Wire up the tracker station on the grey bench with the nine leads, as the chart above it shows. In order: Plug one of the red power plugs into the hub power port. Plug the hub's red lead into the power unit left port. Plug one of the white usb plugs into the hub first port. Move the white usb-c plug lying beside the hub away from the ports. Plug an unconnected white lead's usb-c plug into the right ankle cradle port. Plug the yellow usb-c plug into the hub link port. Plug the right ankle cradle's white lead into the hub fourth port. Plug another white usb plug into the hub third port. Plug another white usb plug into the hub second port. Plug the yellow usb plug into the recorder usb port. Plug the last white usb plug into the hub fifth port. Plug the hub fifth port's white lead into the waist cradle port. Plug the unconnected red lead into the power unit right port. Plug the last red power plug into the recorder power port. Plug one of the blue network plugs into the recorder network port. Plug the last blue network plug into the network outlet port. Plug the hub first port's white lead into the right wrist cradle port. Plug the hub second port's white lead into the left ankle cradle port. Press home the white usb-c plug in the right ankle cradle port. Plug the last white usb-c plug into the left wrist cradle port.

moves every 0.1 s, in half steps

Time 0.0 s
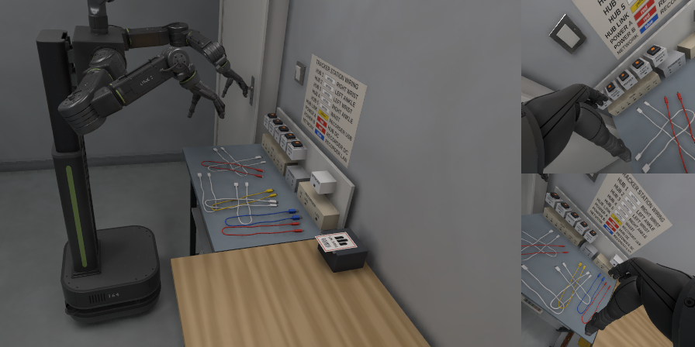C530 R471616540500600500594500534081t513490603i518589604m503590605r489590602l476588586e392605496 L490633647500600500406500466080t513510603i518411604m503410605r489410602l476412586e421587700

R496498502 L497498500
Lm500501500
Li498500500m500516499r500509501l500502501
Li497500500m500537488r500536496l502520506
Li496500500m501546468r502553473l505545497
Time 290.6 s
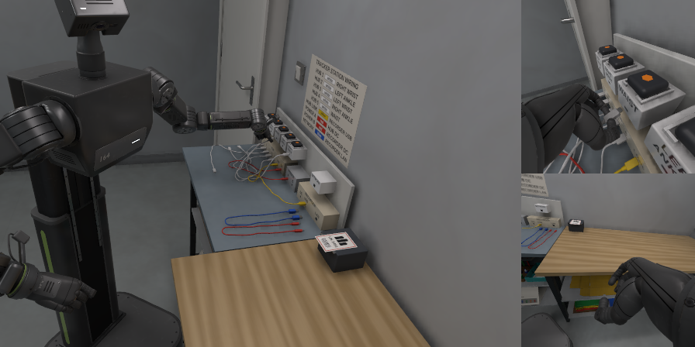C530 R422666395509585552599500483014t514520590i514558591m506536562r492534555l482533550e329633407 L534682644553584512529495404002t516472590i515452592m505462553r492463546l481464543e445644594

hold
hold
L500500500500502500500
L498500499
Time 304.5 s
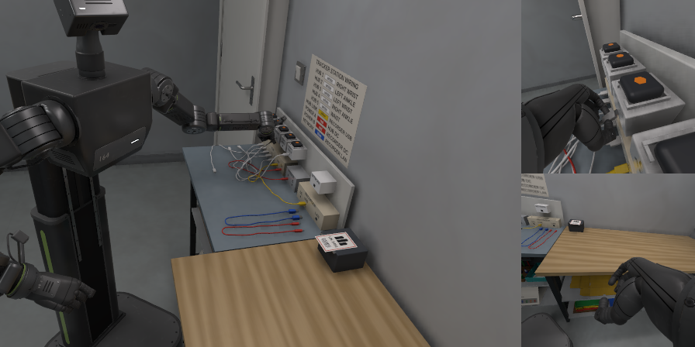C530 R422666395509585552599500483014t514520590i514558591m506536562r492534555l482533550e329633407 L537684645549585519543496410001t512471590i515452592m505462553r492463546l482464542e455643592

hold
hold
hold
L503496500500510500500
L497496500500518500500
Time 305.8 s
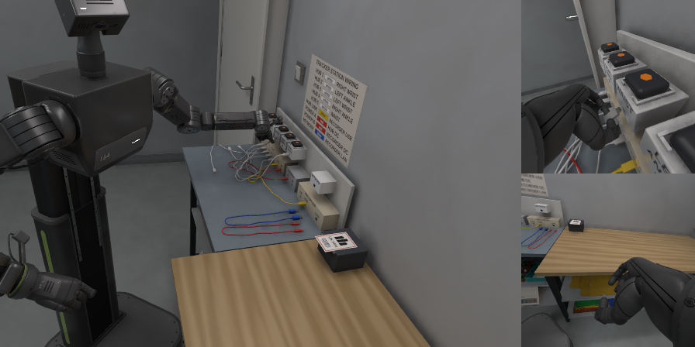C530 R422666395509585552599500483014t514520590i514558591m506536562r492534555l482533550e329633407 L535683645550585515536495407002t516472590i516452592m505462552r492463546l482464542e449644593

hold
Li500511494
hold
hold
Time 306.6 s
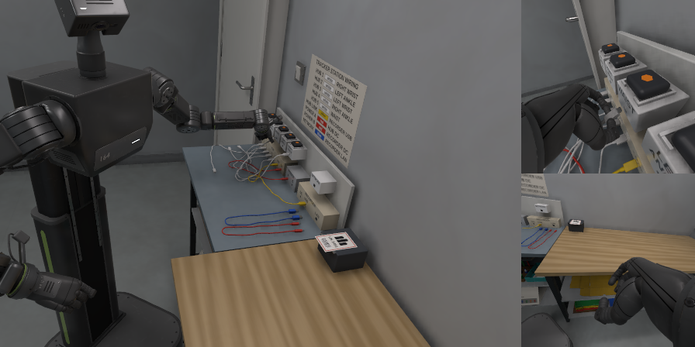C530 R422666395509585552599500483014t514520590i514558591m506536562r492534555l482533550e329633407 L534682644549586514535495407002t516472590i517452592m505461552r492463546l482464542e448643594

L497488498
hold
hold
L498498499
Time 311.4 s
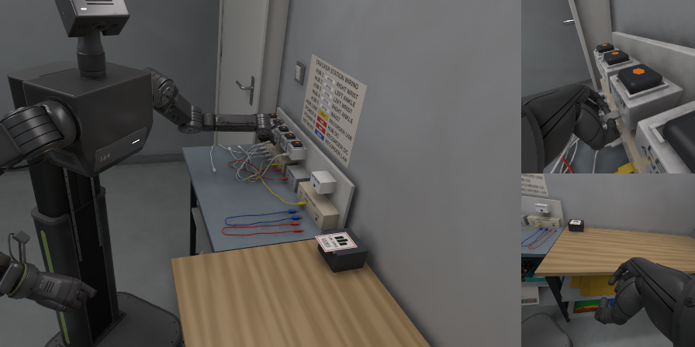C530 R422666395509585552599500483014t514520590i514558591m506536562r492534555l482533550e329633407 L537685645550585518534500406002t517472590i516452593m505462553r492463546l482464542e450644593

L492486497t502484491i503515490
L486488495t502482489i504517488
L482488494t502480487i505519485
L480484493t502478485i505521483
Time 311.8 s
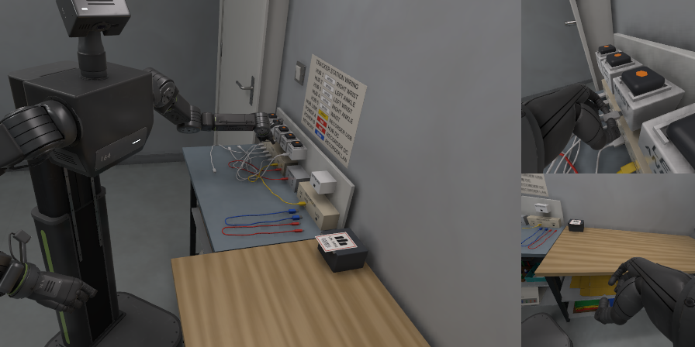C530 R422666396509585552599500483014t514520590i514558591m506536562r492534555l482533550e329633407 L535684645550585518534500406001t517471590i515452593m505462553r492463546l482464542e449644594

L485480494t502476483i506523480
L490486497t502477484i505521483
Lt502481488i504517488m500499499
Lt501486492i503513492r500500499
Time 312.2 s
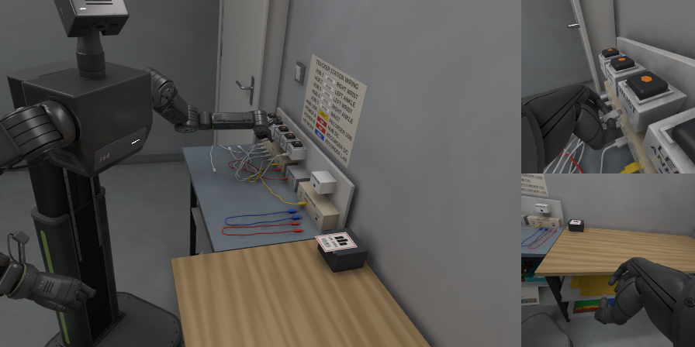C530 R422666395509585552599500483014t514520590i514558591m506536562r492534555l482533550e329633407 L534682644550585518534500406001t516471590i515452592m505462552r492463546l482464542e447644594

L500498500t501488493i502511494
Lr499500500
hold
Li500512492m500501501r500500501
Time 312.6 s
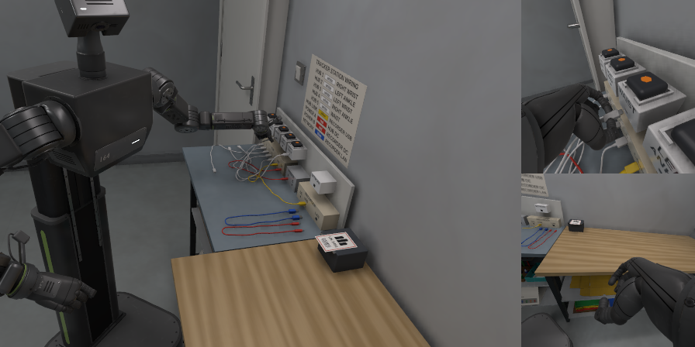C530 R422666395509585552599500483014t514520590i514558591m506536562r492534555l482533550e329633407 L534681644550585518534500406002t516472590i518452593m505462552r491463546l482464542e447644594

hold
hold
L502502501500498500500
L503506502500494500500
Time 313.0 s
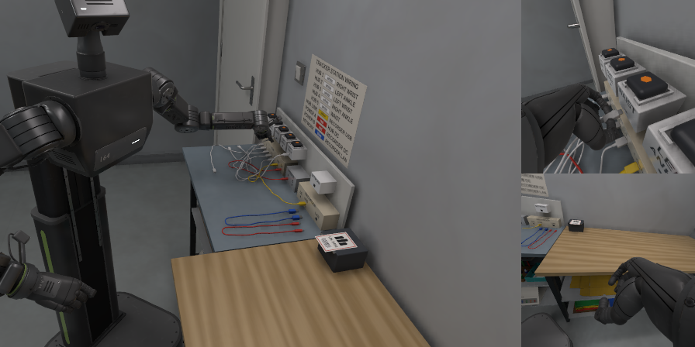C530 R422666395509585552599500483014t514520590i514558591m506536562r492534555l482533550e329633407 L534682644550585518534500406001t516472590i517452592m505462553r492463547l482464542e447644594

L506506502
L506504502
hold
L504498501500498500500
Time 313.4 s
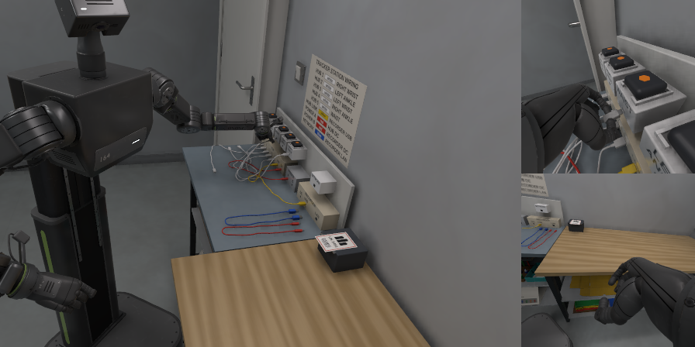C530 R422666395509585552599500483014t514520590i514558591m506536562r492534555l482533550e329633407 L535683645549585519536500407001t516472590i517452592m505462553r492463547l482464542e449644594

L506498502
L506498502
hold
Lt502487493i501513492
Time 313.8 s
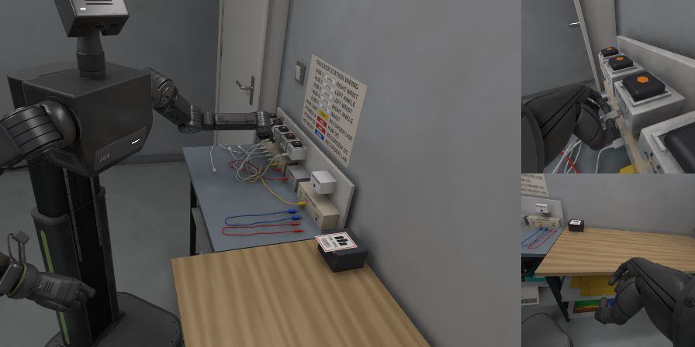C530 R422666395509585552599500483014t514520590i514558591m506536562r492534555l482533550e329633407 L536682645549585519537500407001t515472590i517452592m505462553r492463547l482464542e450643593

Lt502485492i502515490
Lt503482490i503517488
Lt503480487i504519486
Lt504478485i505521484
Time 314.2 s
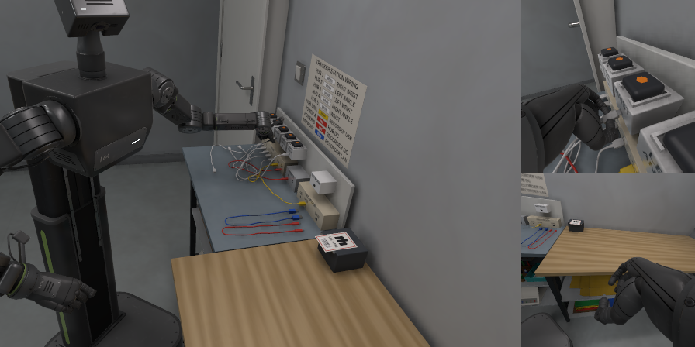C530 R422666395509585552599500483014t514520590i514558591m506536562r492534555l482533550e329633407 L536682645549585520537500407001t514471590i515452592m505462553r492463547l482464542e450643593

Lt505476483i506522482
L501496498t504479486i505519486
L501494498t503480487i504518487
L501492498t504478485i505520485
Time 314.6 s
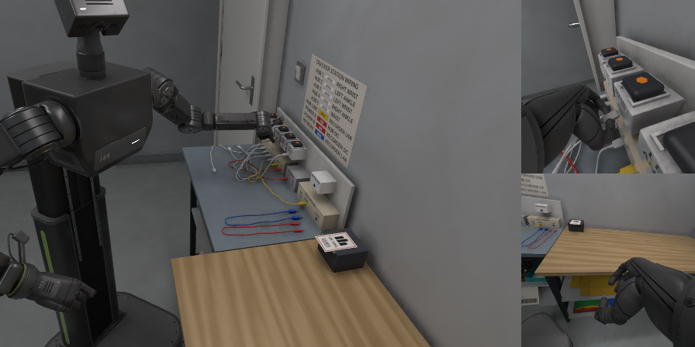C530 R422666395509585552599500483014t514520590i514558591m506536562r492534555l482533550e329633407 L536682645549585520537500407001t514471590i515452592m505462553r492463547l482464542e450643593

L501490498t505476482i506522482
L501488498
L501488498
L501488498i506522483
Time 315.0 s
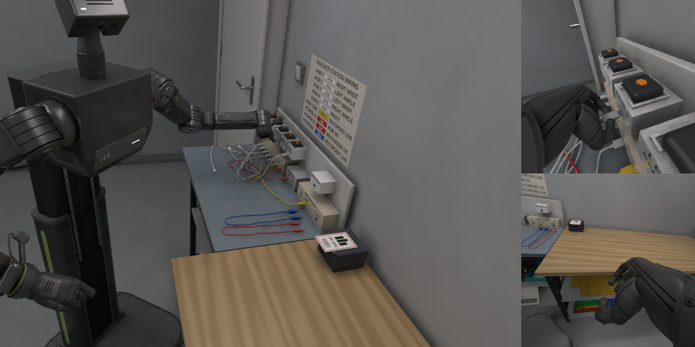C530 R422666395509585552599500483014t514520590i514558591m506536562r492534555l482533550e329633407 L536681645549585519537500407001t515471590i515452592m505462553r492463547l482464542e450643594

hold
hold
hold
hold
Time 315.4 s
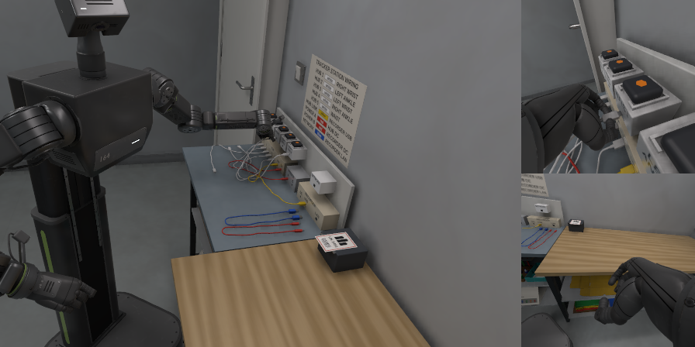C530 R422666395509585552599500483014t514520590i514558591m506536562r492534555l482533550e329633407 L536681645549585519537500407001t515471590i515452592m505462553r492463547l482464542e450643594

hold
L503496500501500498500
L503496500501498498500
L506496499501496498500e509494502
L507496500501494498500
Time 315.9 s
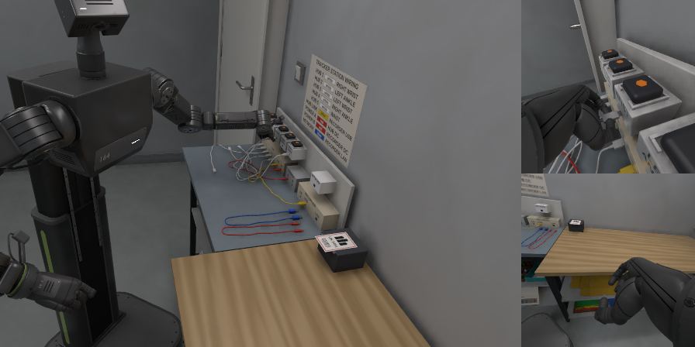C530 R422666395509585552599500483014t514520590i514558591m506536562r492534555l482533550e329633407 L536681645549585520538500407001t515471590i515452592m505462553r492463547l482464542e450643594

L510496500501494498500
L510496500500492500500
hold
hold
